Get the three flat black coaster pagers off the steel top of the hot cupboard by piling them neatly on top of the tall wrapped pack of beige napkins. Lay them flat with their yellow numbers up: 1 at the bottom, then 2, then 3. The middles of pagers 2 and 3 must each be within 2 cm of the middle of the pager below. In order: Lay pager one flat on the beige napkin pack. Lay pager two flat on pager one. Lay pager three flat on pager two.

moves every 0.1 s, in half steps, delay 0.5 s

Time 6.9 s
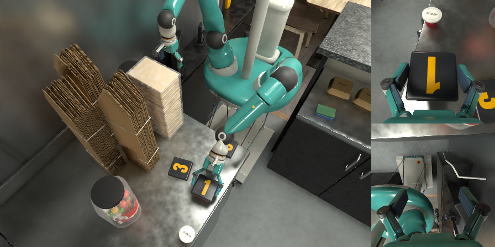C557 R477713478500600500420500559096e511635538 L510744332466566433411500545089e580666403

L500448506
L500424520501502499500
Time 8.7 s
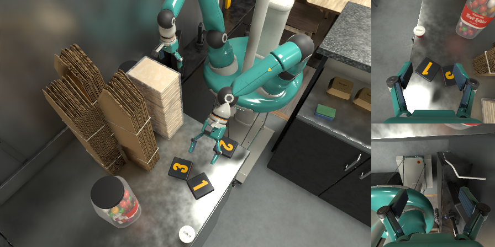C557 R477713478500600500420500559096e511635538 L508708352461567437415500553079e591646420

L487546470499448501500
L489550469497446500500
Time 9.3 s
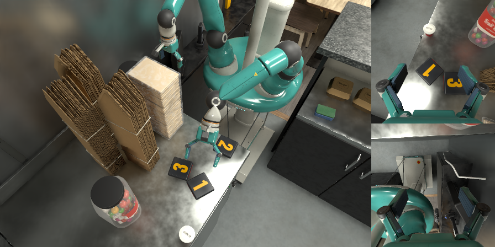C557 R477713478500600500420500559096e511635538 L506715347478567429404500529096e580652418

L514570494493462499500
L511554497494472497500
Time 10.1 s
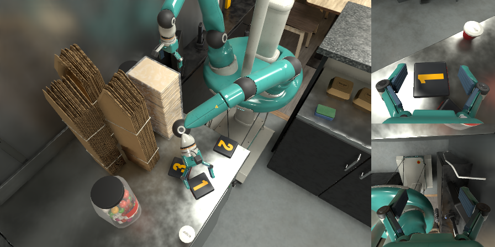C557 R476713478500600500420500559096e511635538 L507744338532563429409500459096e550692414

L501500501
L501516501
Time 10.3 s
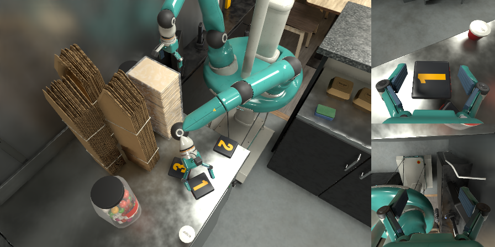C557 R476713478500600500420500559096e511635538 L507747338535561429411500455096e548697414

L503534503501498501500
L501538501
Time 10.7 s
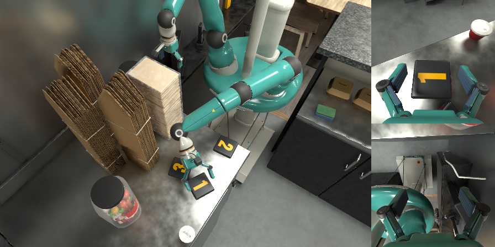C557 R476713478500600500420500559096e511635538 L507747339535561429411500455096e548697414

L501512501
L501504501
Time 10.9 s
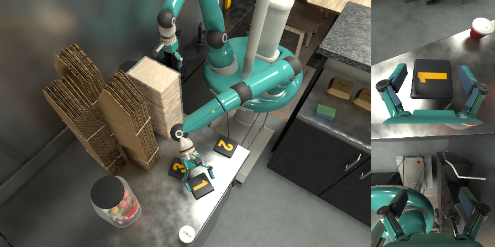C557 R477713478500600500420500559096e511635538 L507751339536562430411500455096e548699414

hold
hold
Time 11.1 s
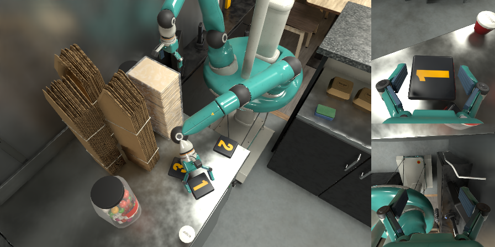C557 R476713478500600500420500559096e511635538 L507755339536562430411500454096e548701413

L500496500500500500483
hold
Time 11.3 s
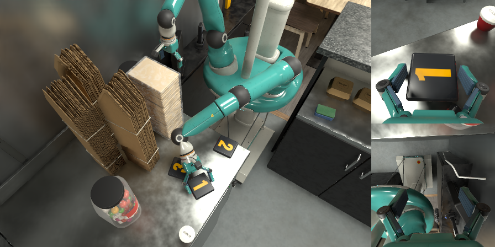C557 R476713478500600500420500559096e511635538 L507757339536562430411500454096e547702413

hold
L501498501
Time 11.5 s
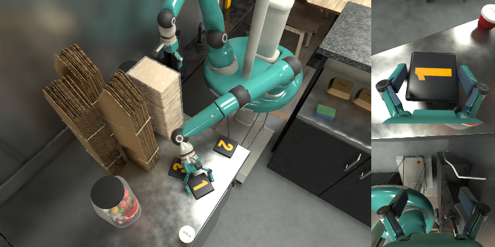C557 R476713478500600500420500559096e511635538 L508757339536562430411500454096e547702413

hold
hold
hold
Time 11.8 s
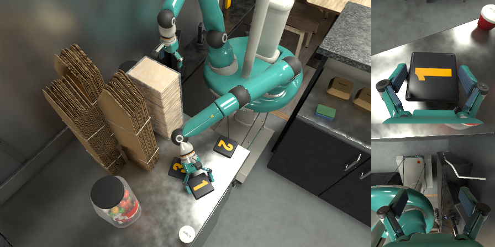C557 R476713478500600500420500559096e511635538 L507757339536562430411500454096e547702413

hold
L500494500
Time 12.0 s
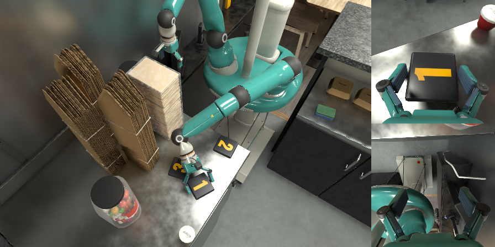C557 R476713478500600500420500559096e511635538 L507757339536562430411500454096e547702413

L500476500
L500450503500504500500
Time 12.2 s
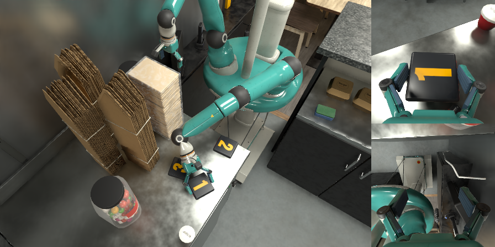C557 R476713478500600500420500559096e511635538 L507757339536562430411500454090e547702413

L497422508500514500500
L494404517500524500500
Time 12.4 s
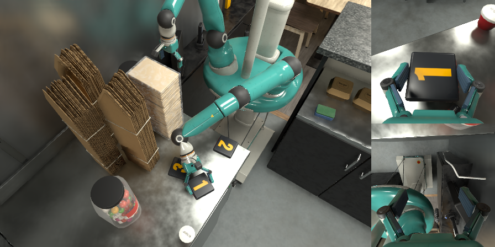C557 R476713478500600500420500559096e511635538 L507757339536562430411500454089e547702413

L494396528500528500500
L494398537501530499500
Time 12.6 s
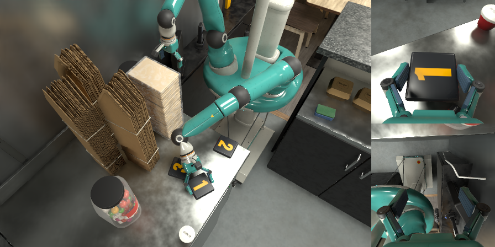C557 R476713478500600500420500559096e511635538 L507757339536562430411500454089e547702413

L496402544501530499500
L497404548500530500500
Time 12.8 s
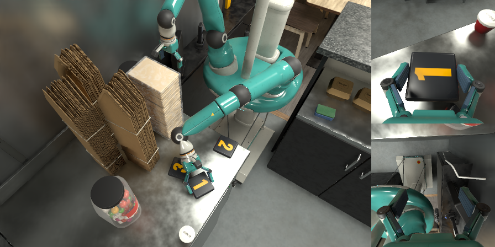C557 R476713478500600500420500559096e511635538 L507752339535562430410500455089e548698413

L497406551501532501500
L497406554501532501500
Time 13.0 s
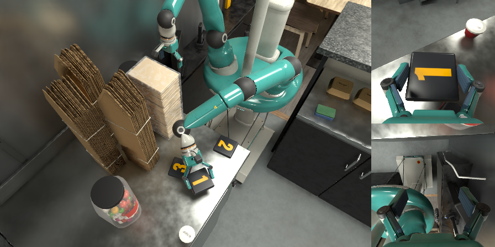C557 R476713478500600500420500559096e511635538 L506742340528562427407500464089e552686414

L497408557500532500500
L497410557501532499500
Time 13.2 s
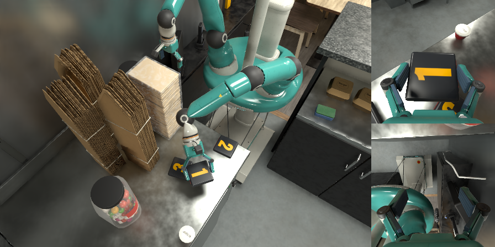C557 R476713478500600500420500559096e511635538 L506728345518562423402500478089e560668418

L497412559501534499500
L496412561500534500500
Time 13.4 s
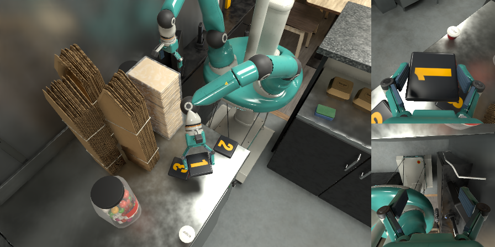C557 R476713478500600500420500559096e511635538 L505721350511561422401500487089e563663420

L494414565500536500500
L493416566501536501500
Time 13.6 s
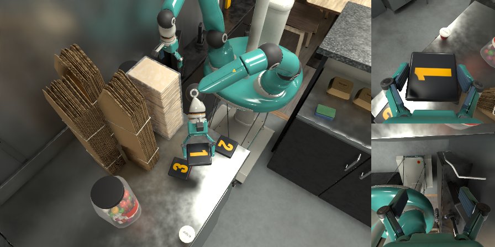C557 R476713478500600500420500559096e511635538 L505711355500562421400500499089e570654424

L491418568501536501500
L490422569501536499500
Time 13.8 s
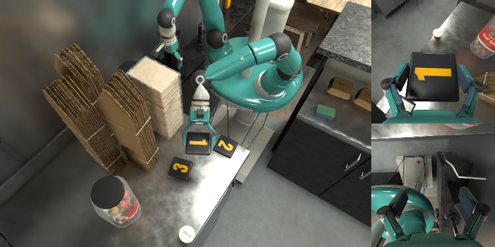C557 R476713478500600500420500559096e511635538 L504698364488562422401500515089e580645430

L486430573501536499500
L480436576500536500500
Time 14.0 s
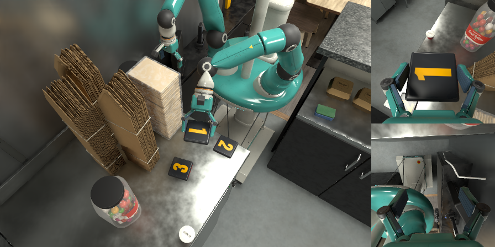C557 R476713478500600500420500559096e511635538 L504691369480562424403501525089e584642431

L474444579500536500500
L470454583501536501500
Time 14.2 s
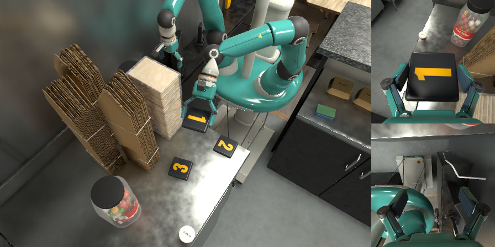C557 R476713478500600500420500559096e511635538 L503682376470562427408500539089e590639435

L463470585501536501500
L456484583500536500500
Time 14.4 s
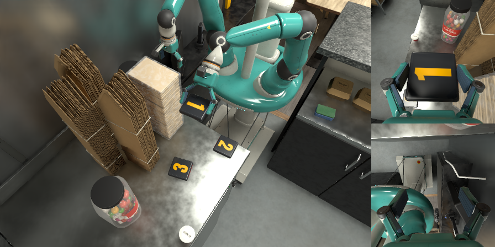C557 R477713478500600500420500559096e511635538 L501672386458562434416501554089e597635439

L449498579500536500500
L443508571501536501500
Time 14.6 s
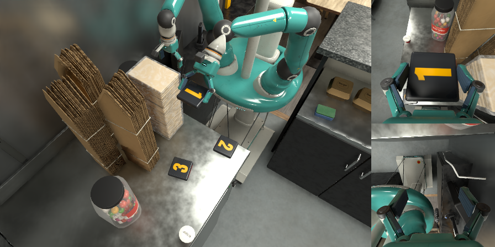C557 R477713478500600500420500559096e511635538 L499665395449562440424501565089e600634441

L445514552501530501500
L449514534500526500500
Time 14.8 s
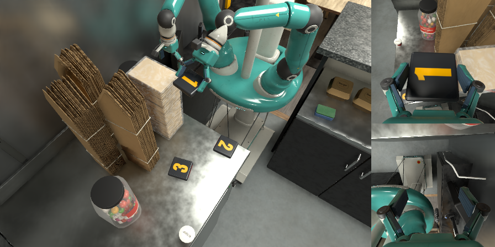C557 R477713478500600500420500559096e511635538 L495661404441562448434500575089e600634443

L460510517500520500500
L473504504501512501500
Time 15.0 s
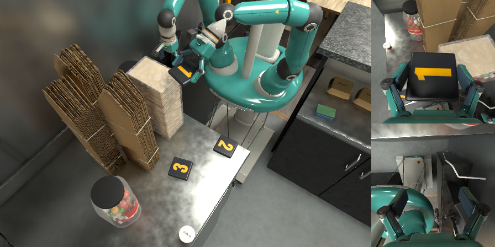C557 R477713478500600500420500559096e511635538 L490660413435562456445501583089e598634445

L487500499501506501500
hold
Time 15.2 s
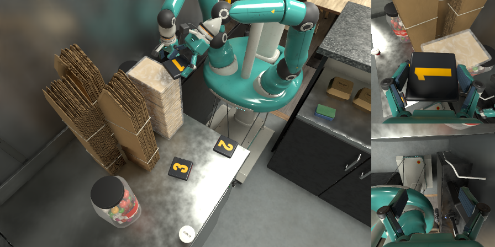C557 R477713478500600500420500559096e511635538 L485661419431562463454500589089e597634445

hold
hold
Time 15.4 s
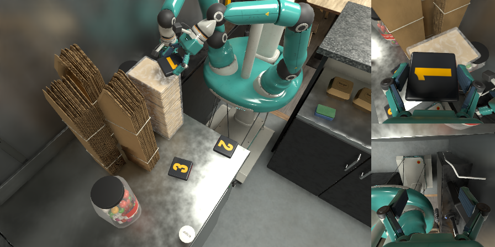C557 R477713478500600500420500559096e511635538 L479663423427562471463501593089e593635445

L476504493
L452510486
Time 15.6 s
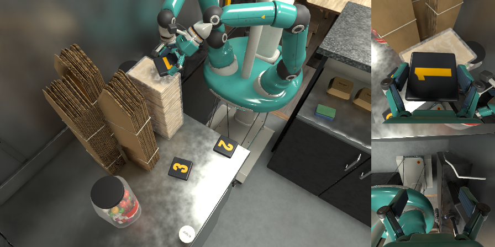C557 R476713478500600500420500559096e511635538 L476664423426562475468500595089e590636444

L448518484
L460520486499498501500
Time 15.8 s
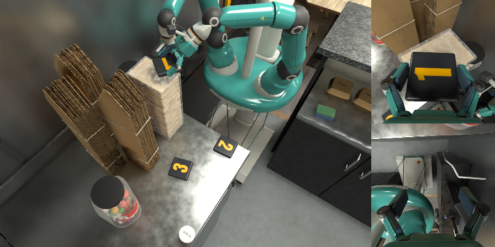C557 R477713478500600500420500559096e511635538 L476664423426562475468500595089e590636444

L480516491
L493510499
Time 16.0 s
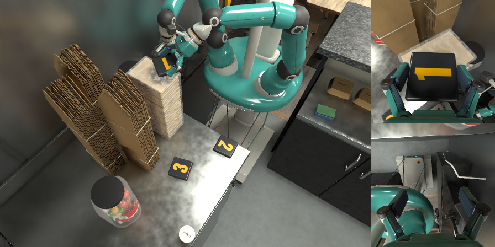C557 R477713478500600500420500559096e511635538 L474664423426562475468500595089e588637444

L499504501
hold
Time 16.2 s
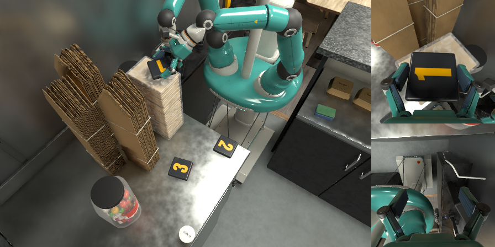C557 R476713478500600500420500559096e511635538 L469666421426562475468500595089e584638443

hold
L501498501500500500510
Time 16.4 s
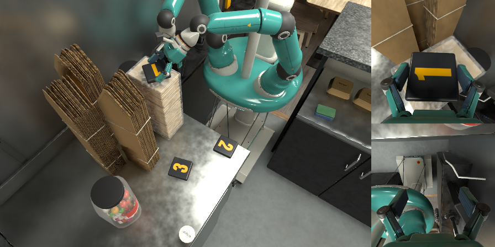C557 R476713478500600500420500559096e511635538 L465669419426562474468500595089e579640443

hold
hold
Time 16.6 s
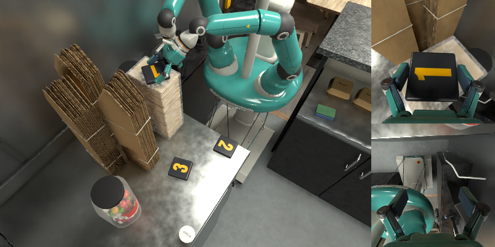C557 R477713478500600500420500559096e511635538 L464670420426562474468500595089e579641443

L500498500
L501494501
L513478504
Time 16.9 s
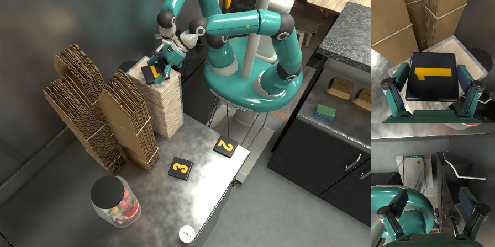C557 R476713478500600500420500559096e511635538 L464670420426562474468500595089e579641443

L530460510
L557452514500494500500
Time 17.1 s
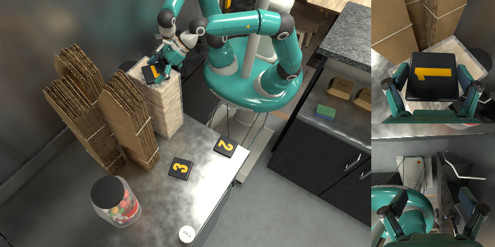C557 R477713478500600500420500559096e511635538 L464670420426562475468500595091e579641443

L581456516500486500500
L598478510500480500500
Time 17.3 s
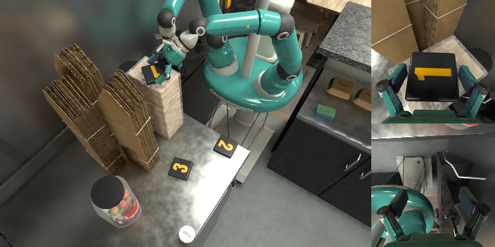C557 R476713478500600500420500559096e511635538 L464670420426562475468500595096e579641443

L605506503499478499500
L602528495500478500500
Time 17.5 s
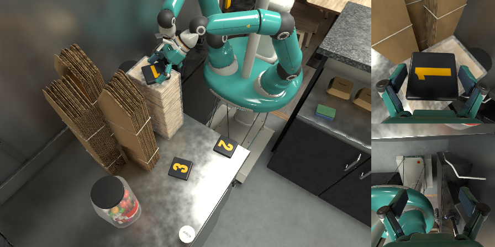C557 R476713478500600500420500559096e511635538 L466667420426562474468500595096e582639443

L598542485500478500500
L588556475500480500500
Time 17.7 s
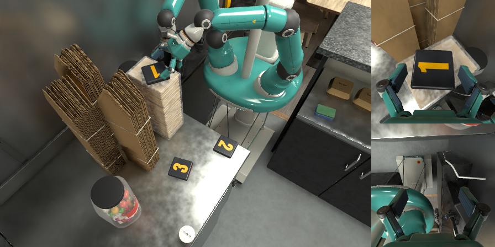C557 R476713478500600500420500559096e511635538 L473662422426562472464500593096e589636445

L575568465499480499500
L561578456499480499500
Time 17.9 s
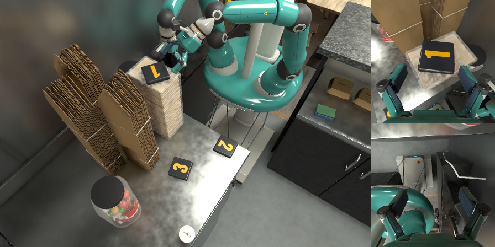C557 R477713478500600500420500559096e511635538 L485661423429561466457500590096e600633446

L548582452500480500500
L540584449501482499500
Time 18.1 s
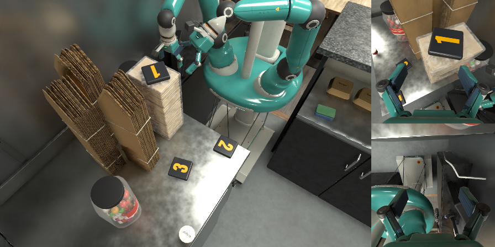C557 R477713478500600500420500559096e511635538 L496665422431561460450500587096e610632446

L536586448500482500500
L533588448500482500500
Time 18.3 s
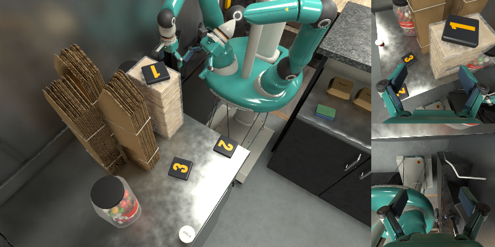C557 R477713478500600500420500559096e511635538 L503669420433560456445500584096e614632446

L533590451500484500500
L534590452499484499500
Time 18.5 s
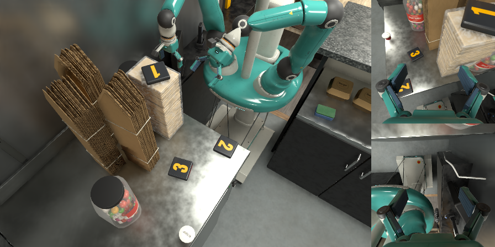C557 R477713478500600500420500559096e511635538 L510678415437560451439501579096e618632445

L537588455497484500500
L538588459499484501500
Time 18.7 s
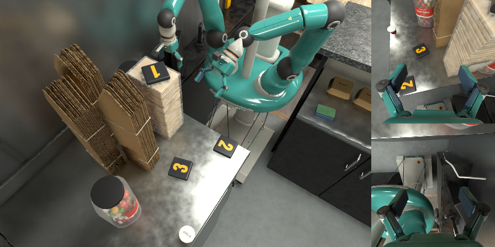C557 R477713478500600500420500559096e511635538 L515688409440560447434500575096e618632444

L540590461499486501500
L540592463499486501500
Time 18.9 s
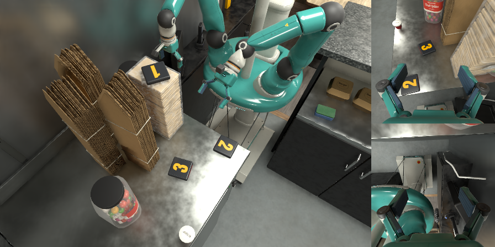C557 R477713478500600500420500559096e511635538 L519700402445560442428500569096e615633440

L538590468500488500500
L533578476500490500500
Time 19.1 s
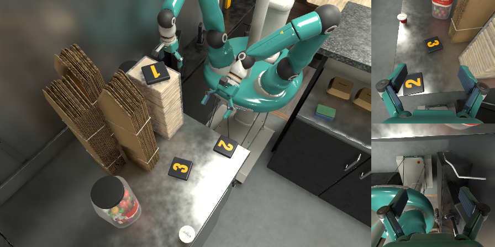C557 R477713478500600500420500559096e511635538 L522708398447560440425500566096e613634439

L524566485499490501500
L514548492
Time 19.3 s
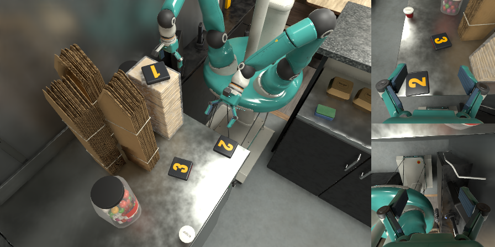C557 R477713478500600500420500559096e511635538 L526718393451560437421500562096e608635435

L507532496500496500500
L504516499
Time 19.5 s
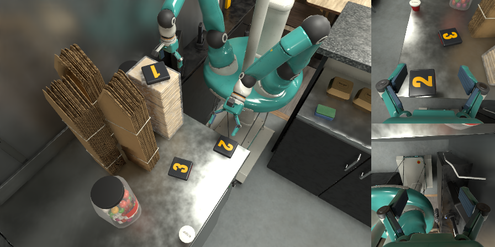C557 R477713478500600500420500559096e511635539 L531729389454559434418500557096e602638430

hold
hold
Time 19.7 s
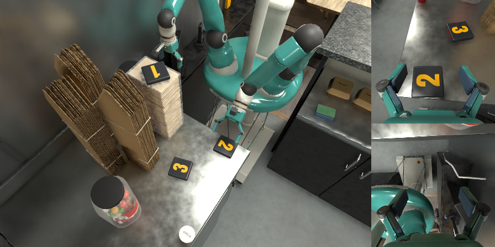C557 R476713478500600500420500559096e511635539 L534738386456559432416500554096e597642424

hold
L499518499
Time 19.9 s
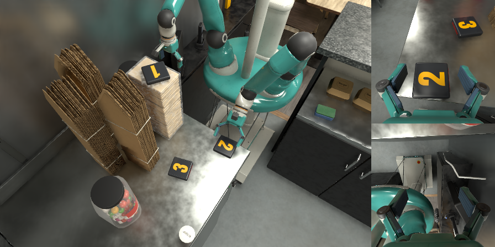C557 R476713478500600500420500559096e511635539 L536744385458559431415500552096e592645420

L497538497
L497540497
